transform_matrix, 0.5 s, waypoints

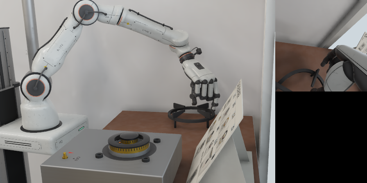R 690 282 103, -3 2 -100, 85 -53 -4, 55, tips 22 14 177, 22 119 178, 9 62 106, -14 57 94, -30 55 85. Base. Camera 950 -1119 514, -36 90 -24, 93 36 -4
matrix: 0.529 0.848 -0.030 0.690 0.848 -0.529 0.021 0.282 0.002 -0.036 -0.999 0.103; gripper: 0.055; thumb: 0.022 0.014 0.177; index: 0.022 0.119 0.178; middle: 0.009 0.062 0.106; ring: -0.014 0.057 0.094; little: -0.030 0.055 0.085
base: 0.000 0.000 0.000

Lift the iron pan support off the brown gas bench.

matrix: 0.530 0.848 -0.030 0.692 0.848 -0.529 0.020 0.282 0.001 -0.036 -0.999 0.071
